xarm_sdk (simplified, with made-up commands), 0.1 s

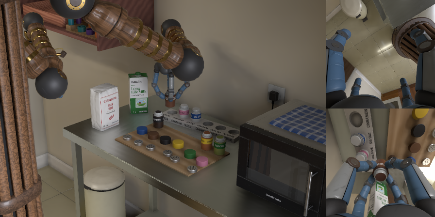R 715 -199 137, -1 0 -100, -54 84 0, 38, tips 0 -29 178, 29 0 178, 0 29 178, -29 0 178. L 440 271 162, 0 0 -100, 0 -100 0, 195, tips 0 110 179, 110 0 179, 0 -110 179, -110 0 179. Camera -1085 -1247 988, 79 47 -40, 52 -86 0
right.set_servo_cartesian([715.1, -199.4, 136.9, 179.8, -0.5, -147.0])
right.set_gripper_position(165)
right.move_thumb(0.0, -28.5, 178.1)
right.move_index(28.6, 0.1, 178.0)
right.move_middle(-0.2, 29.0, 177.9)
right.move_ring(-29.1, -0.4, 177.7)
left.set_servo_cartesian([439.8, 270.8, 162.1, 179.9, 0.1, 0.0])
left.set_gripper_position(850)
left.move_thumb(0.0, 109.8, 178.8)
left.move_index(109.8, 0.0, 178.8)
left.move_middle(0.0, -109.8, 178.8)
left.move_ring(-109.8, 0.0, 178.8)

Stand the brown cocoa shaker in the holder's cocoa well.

right.set_servo_cartesian([759.7, -180.3, 120.4, 180.3, -0.1, -144.5])
right.set_gripper_position(102)
right.move_thumb(0.0, -15.8, 172.2)
right.move_index(11.3, 0.0, 169.4)
right.move_middle(-0.1, 10.1, 168.9)
right.move_ring(-11.4, -0.3, 168.9)
left.set_servo_cartesian([439.7, 270.7, 162.2, 179.8, 0.1, 0.0])
